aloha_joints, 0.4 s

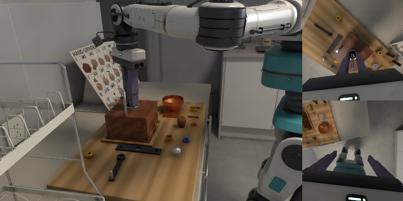R joints 128 13 -84 99 -51 97 -90, 305 7 347, 0 0 -100, 0 -100 0, 128. L joints 91 78 -87 93 90 -94 -97, 428 481 134, 0 0 -100, 93 -37 0, 24. Torso joints 394. Base. Camera -36 998 415, 56 -74 -38, -81 -58 -5
[1.588, 1.359, -1.513, 1.626, 1.576, -1.647, -1.686, 0.19, 2.227, 0.222, -1.469, 1.724, -0.894, 1.692, -1.562, 1.00, 0.394, 0.000, 0.000, 0.000]

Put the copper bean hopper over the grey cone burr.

[1.636, 1.349, -1.470, 1.613, 1.589, -1.735, -1.686, 0.19, 2.228, 0.222, -1.469, 1.725, -0.894, 1.692, -1.562, 1.00, 0.394, 0.000, 0.000, 0.000]
